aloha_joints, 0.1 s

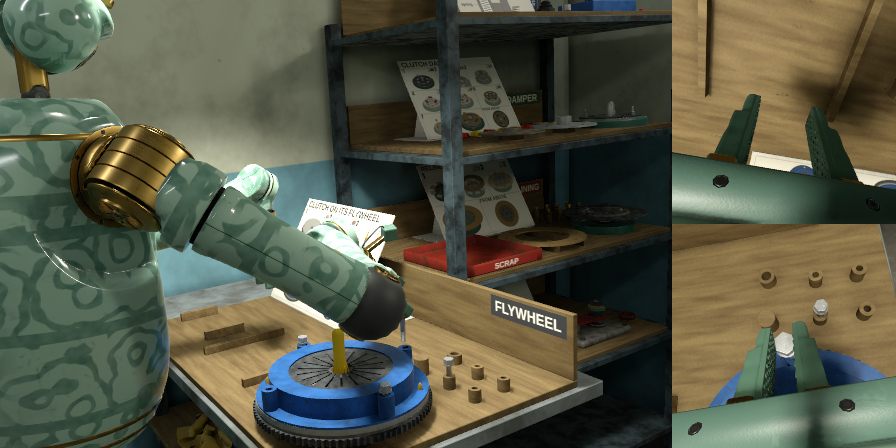R joints 48 36 -61 105 42 -95 -82, 563 -207 179, 69 -13 -71, -19 -98 0, 16. L joints 55 10 -35 71 91 -143 69, 550 152 185, -1 0 -100, 30 95 0, 40. Torso joints 413. Base. Camera -384 -945 577, 72 67 -19, 67 -74 -7
[0.964, 0.172, -0.610, 1.233, 1.586, -2.494, 1.208, 0.36, 0.842, 0.637, -1.068, 1.825, 0.740, -1.654, -1.427, 0.14, 0.413, 0.000, 0.000, 0.000]

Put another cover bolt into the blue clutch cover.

[0.964, 0.172, -0.609, 1.233, 1.586, -2.494, 1.208, 0.36, 0.838, 0.635, -1.073, 1.814, 0.726, -1.639, -1.430, 0.00, 0.413, 0.000, 0.000, 0.000]
